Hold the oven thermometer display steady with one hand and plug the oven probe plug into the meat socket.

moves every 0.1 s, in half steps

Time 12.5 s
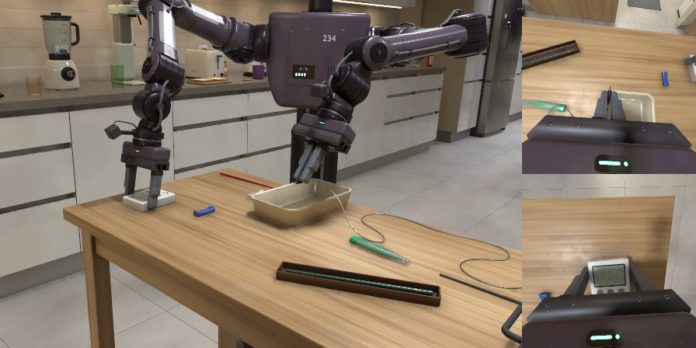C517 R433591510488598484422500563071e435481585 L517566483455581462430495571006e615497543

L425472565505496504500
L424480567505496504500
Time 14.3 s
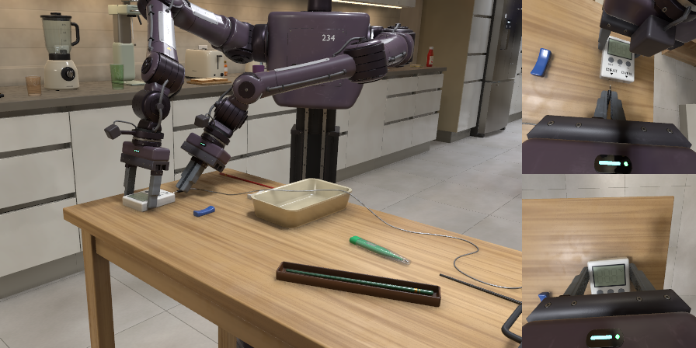C517 R433591510488598484422500563071e435481585 L453589529448579466424476561006e562513549

L495506496
L498500495
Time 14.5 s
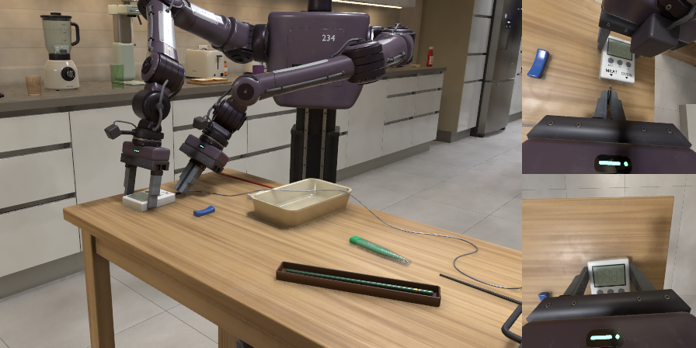C517 R433591510488598484422500563071e435481585 L452590528448579467424476561006e561513550

hold
hold
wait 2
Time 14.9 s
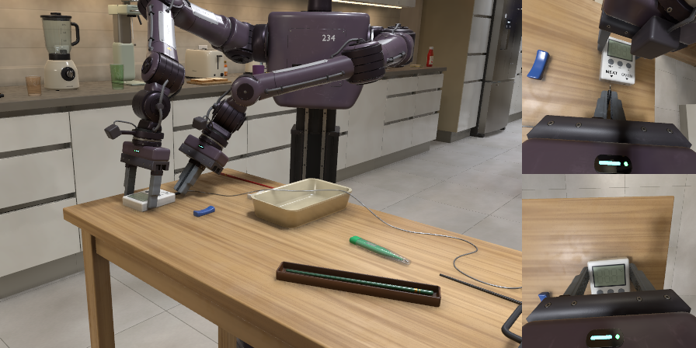C517 R433591510488598484422500563071e435481585 L452590528448579466424476561006e561513550

hold
L504498500
hold
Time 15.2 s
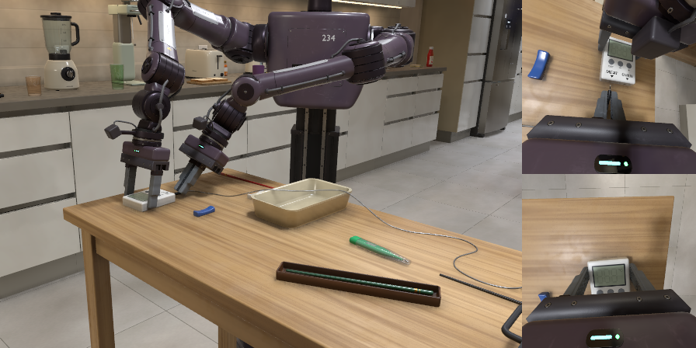C517 R433591510488598484422500563071e435481585 L452590528448579466424476561006e561513550

hold
L502498501
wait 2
L503498499
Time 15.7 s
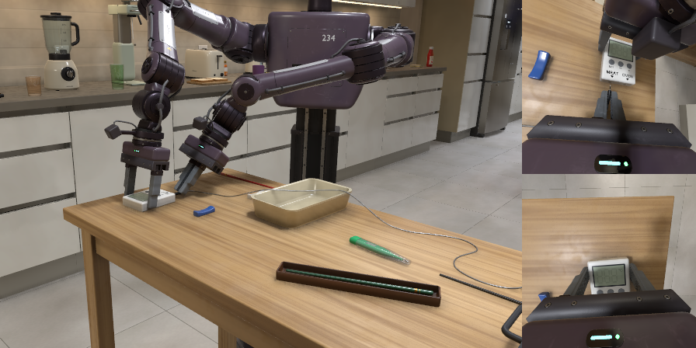C517 R433591510488598484422500563071e435481585 L452590528448579466424476561006e561513550

L501498498
L500498496
